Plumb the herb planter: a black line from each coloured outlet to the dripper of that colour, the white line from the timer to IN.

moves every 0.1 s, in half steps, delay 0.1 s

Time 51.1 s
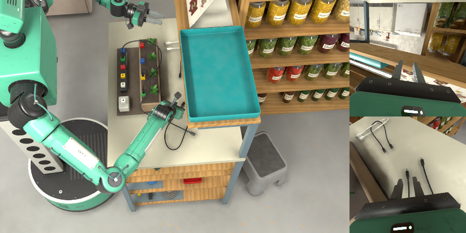C561 R497898482535571561587500450028e427851370 L481833559596515475525503597028e359823635

L521576505453484557500
L520574499453484557500
L519572495451484557500e546494489
L520568491451486557500
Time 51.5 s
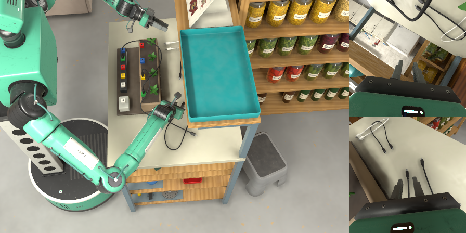C561 R497898482535571561587500450028e427851370 L485849560586544475504543590028e367823633

L522562487449488555500
L523558481449488555500
L523554479449486555500
L524554477451486557500
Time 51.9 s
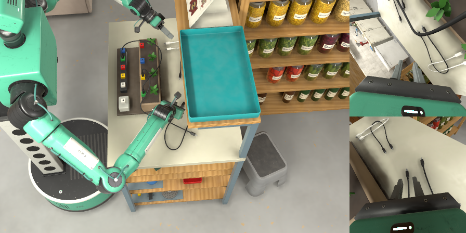C561 R497898482535571561587500450028e427851370 L490864558567564462472569567028e376823630

L526556476452486559500
L524558473458486560500
L522564473464486563500
L518566476471486566500
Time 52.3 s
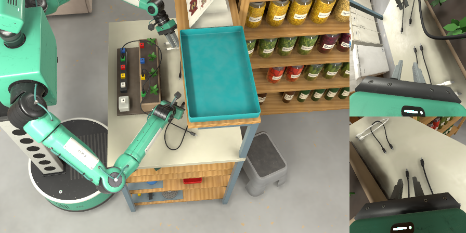C561 R497898482535571561587500450028e427851370 L496876553542571444437567538028e388829622

L514570478477488569500
L510566477485488571500
L508560475493486570500
L505544479501488559500e578496415
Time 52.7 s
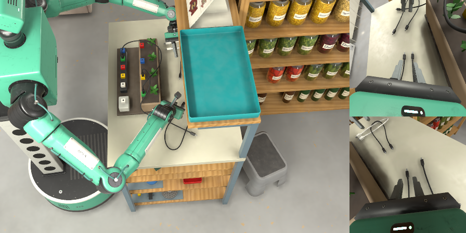C561 R497898482535571561587500450028e427851370 L500891548511574433408533521028e404835607

L503528482504492541500e559492432
L502512490503494523500
hold
hold
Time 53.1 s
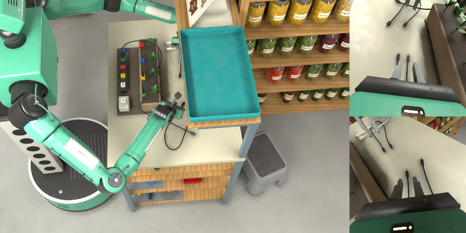C561 R497898481535571561587500450028e427851370 L501898544491574433401501514028e416835594

L498498502502500500500
hold
hold
hold
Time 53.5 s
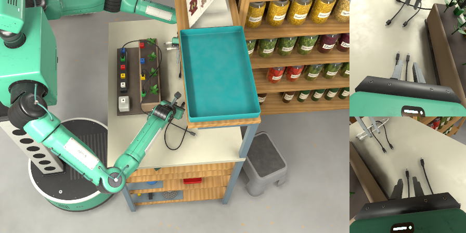C561 R497898482535571561587500450028e427850370 L501898545490574434401499514028e416835594

hold
R498496502
hold
hold
hold
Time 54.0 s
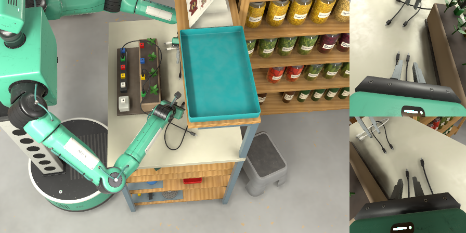C561 R497898482535571561587500450028e427850370 L501898545490574434401499514028e416835594

L494504489500500500497
L491514478
L489528464500498500500
L490538458
L491546464500498498500
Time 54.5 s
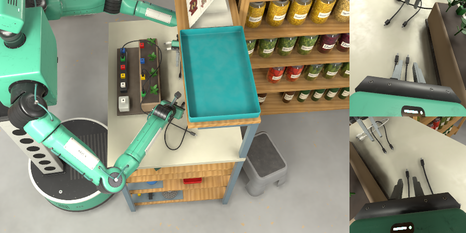C561 R497898482535571561587500450028e427850370 L500901541491574434401499513028e416837592

L495546481500498498500
R498498502 L495536493
L496522497
L498508500
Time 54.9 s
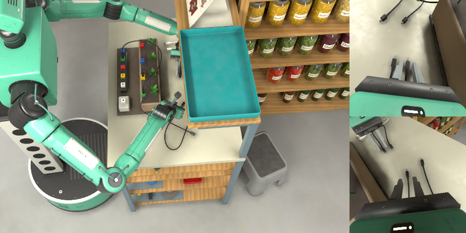C561 R497898482535571561587500450028e427850370 L499911535492574434401500512025e416842588

L496502499
hold
hold
L496500499500500500475
L498498500
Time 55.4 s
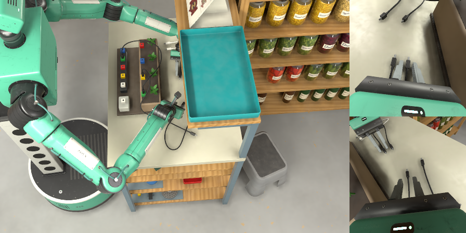C561 R497898482535571561587500450028e427851371 L499912536492574434401500512025e416842587

L498498500
L498496500
L496484499
L496470499
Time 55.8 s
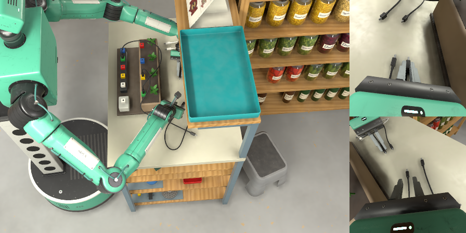C561 R497898482535571561587500450028e427851371 L499912536492574434401500512011e416842587

L498456500e504480513
L498454500e506478513
L498468500
hold
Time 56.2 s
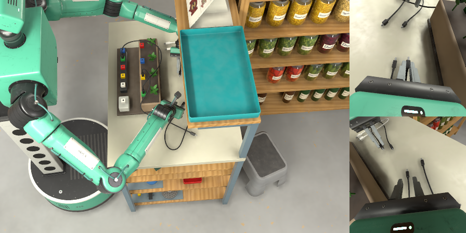C561 R497898482535571561587500450028e427851370 L499904535492574434401500512011e415839591

L498496500
hold
L498494500
L498480500
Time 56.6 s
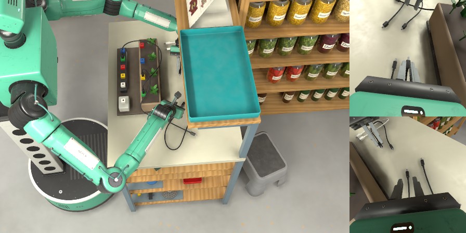C561 R497898482535571561587500450028e427851370 L499903536492574434401500512011e415838592

L495462505498500498500
L486440528496506485500
L476426553492512470500
L466430576488516458500
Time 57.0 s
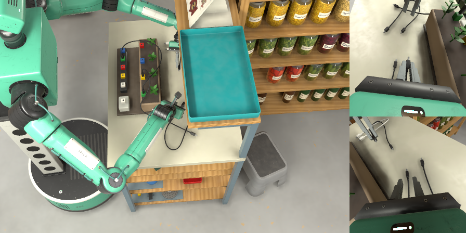C561 R497898482535571561587500450028e427851370 L498894539495574433401507515011e413836597

L460442587488518449500e416490584
L458452591492518444500
L458456589497516441500
L453458582501516439500
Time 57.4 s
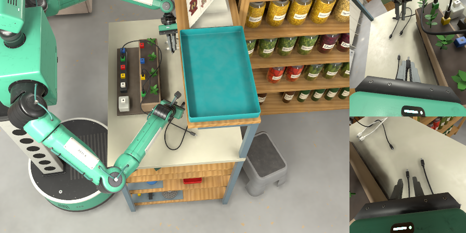C561 R497898482535571561587500450028e427850370 L490882557513568428414544525011e395833616

L449458579507516440500
L446458575515516442500
L444456572523514441500
L441456566531514444500
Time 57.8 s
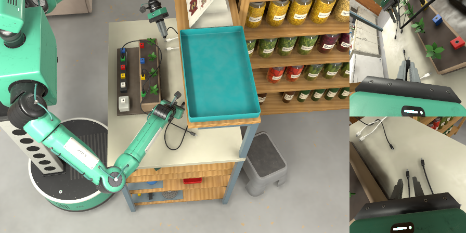C561 R497898482535571561587500450028e427850371 L479874574534563430444573539011e372830629

L438458561537514447500e405436540
L437458557544514452500
L433458552548514455500
L427460539553514460500
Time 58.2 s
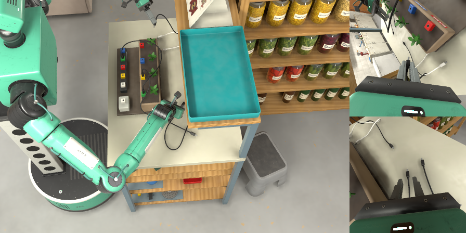C561 R497898482535571561587500450028e427851371 L466865587552565445478573565011e350817638

L428462523554514464500
L439472490551514470500
L452486458548514475500
L467500438546514479500
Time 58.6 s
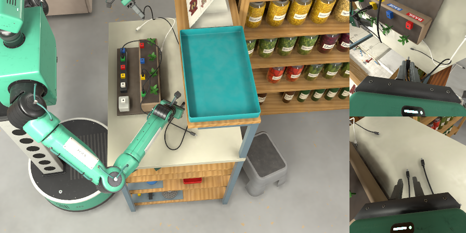C561 R497898482535571561587500450028e427850371 L452859590564568464501545589011e334798641

L480508430545514481500
L489516427545512483500
L493532426541510484500
L495550430534508487500
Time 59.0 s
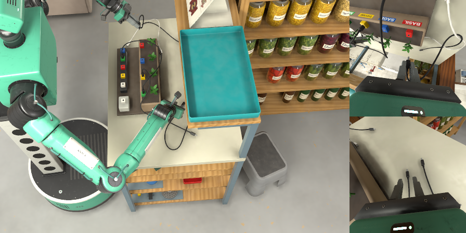C561 R497898482535571561587500450028e427851371 L449862575570569481514513598011e336802640

L495552453522504491500
L497542479509502495500
L497524495
L496510499
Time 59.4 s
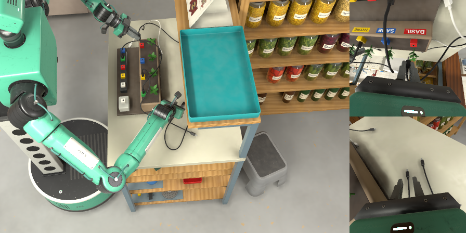C561 R497898482535571561587500450028e427850371 L448872567573567487517500599011e343817638

hold
hold
hold
hold
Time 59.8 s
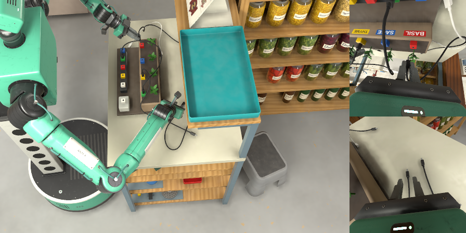C561 R497898482535571561587500450028e427851371 L448873567573567487517500599011e343817638

hold
hold
L505516507502500502500
L512534514
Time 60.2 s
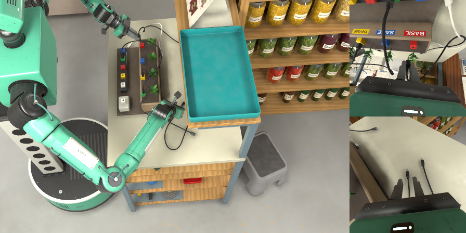C561 R497898482535571561587500450028e427851371 L448873568573567487517500599011e343817638

L509538509500500502500
L502532502
L498522500
L498514498
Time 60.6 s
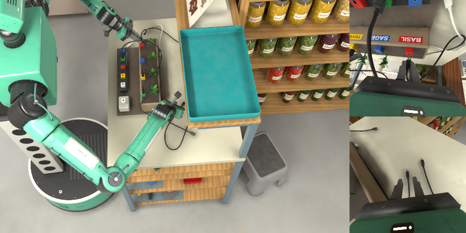C561 R497898482535571561587500450028e427851371 L450881570572568487517500599011e344820637

L498510498
L498510500
L498512500
hold
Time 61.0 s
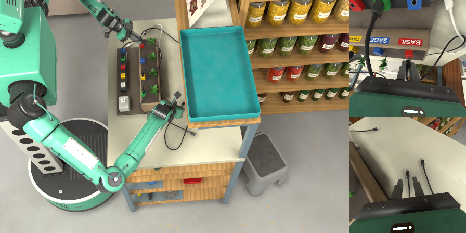C561 R497898482535571561587500450028e427850371 L450883570572568487517500599011e344821637

hold
L500502498
hold
L500508498501500504500
L500516498501500506500
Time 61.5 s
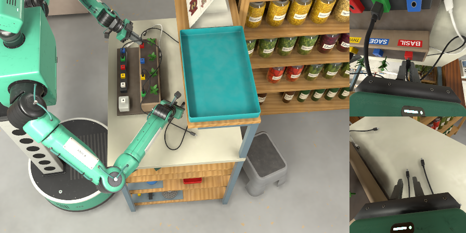C561 R497898482535571561587500450028e427851371 L450883570572568488517500599011e344822637

L502524498502500512500
L502528498502500514500
L500526500501500506500
L498526500499498496500e500508498
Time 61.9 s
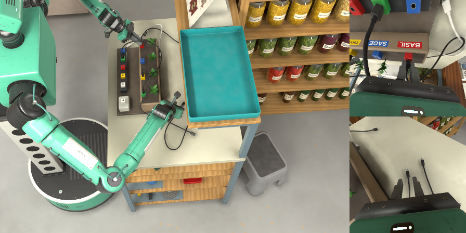C561 R497898482535571561587500450028e427850371 L450885570569572488517499598011e346823637

L498526502497498491500
L496524501495500491500
L498514500
L498506500499500506500
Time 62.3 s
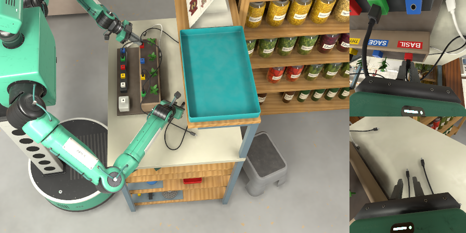C561 R497898482535571561587500450028e427851371 L450885570576564487517499598011e343822637

L500500500
L500494500
hold
hold
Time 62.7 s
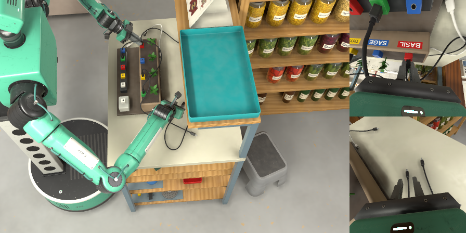C561 R497898482535571561587500450028e427851371 L450885570573567487517500598011e344822637

L498494500
hold
R498500500500500500496
R503506509500502500500
R507514519
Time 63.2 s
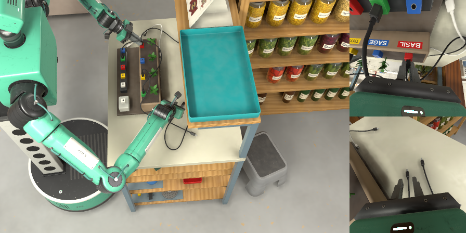C561 R498898482535571561587500450024e427851371 L450885570573567487517500598011e344822637

R513526532500506498500
R518538539500508498500
R515546533e511520548
R507546517
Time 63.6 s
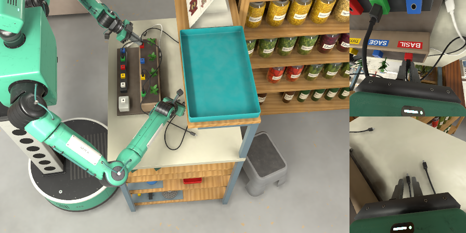C561 R501905490538571560584500447024e428855378 L450885570573567487517501598011e344822637

R501536506
R498524500
R498510498
hold
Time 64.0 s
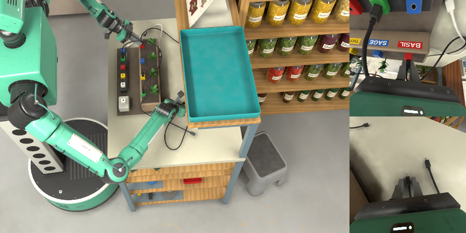C561 R502911491538570560584500446024e428857382 L450885570573567487517500598011e344822637

hold
R498502498498502500476
R498498498
L498494500
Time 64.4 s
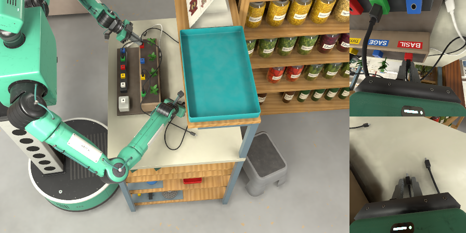C561 R501911491538570560584500446013e428857383 L450885570573567487517500598011e344822637

R500496498
R498484498
R498470500
R498458498
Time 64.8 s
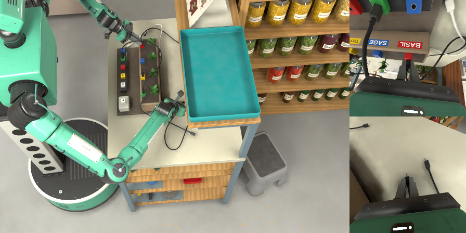C561 R502909491539571559584500446011e428857382 L450885570573567487517501598011e344822637

R498454500
R498468498
hold
hold
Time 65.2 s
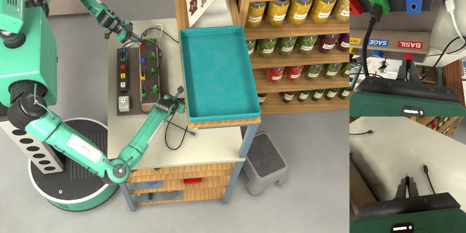C561 R502902491539571559584500446011e430855381 L450885570573567487517501598011e344822637

hold
hold
hold
R499498496
hold
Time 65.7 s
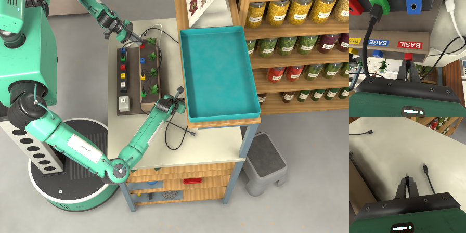C561 R502902491539571559584500446011e430855381 L450885570573567487517500598011e344822637

hold
hold
R498480500 L498494500502500500517
R496458501500496500500 L496492499
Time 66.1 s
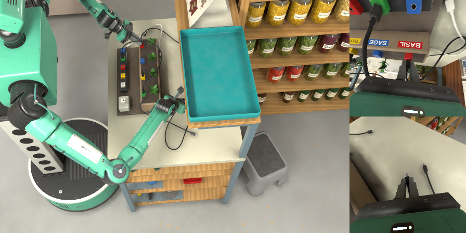C561 R502902491539571559584500446011e430854380 L450885570573567487517500598011e344822637

R488428510502480490500 L486484502502498502500
R478412523505462481500 L471478504501498508500
R469406532509448471500 L452464507504500527500
R464414535510444463500e519456481 L434452510509500546500
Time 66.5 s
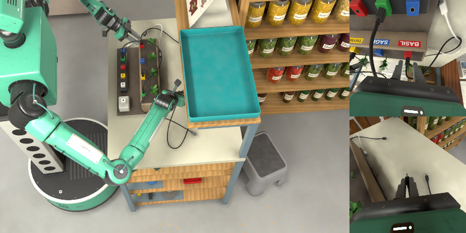C561 R499887494533566567592492462011e432849378 L446881571569571488516500599028e343818638

R462424537511444455500 L425444511511498558500
R464430539510446449500 L425448513509494562500
R461436541507450444500 L448474522504482563500
R461442541505452442500 L476504535502470563500
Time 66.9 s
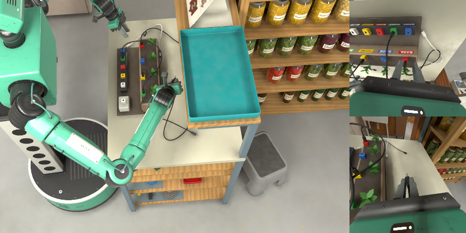C561 R491871503523551583592461498011e435842374 L431871574536593495512501599028e344810640

R461452541501456439500 L494528538503460561500
R462460539498458435500 L500540536501454557500
R462464539494462434500 L503546535498450552500
R460468538492464434500 L505544535495448548500
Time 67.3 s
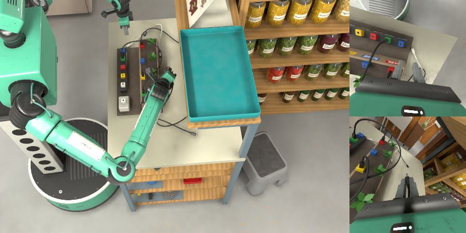C561 R484862511517542589562425524011e437840376 L431877582495600499482500598028e356818637

R460478538488464433500 L511544536487448545500
R460484538484466433500 L517546537482448540500
R460488538482466434500 L517556533478454535500
R460492536480466436500 L514564525477462529500
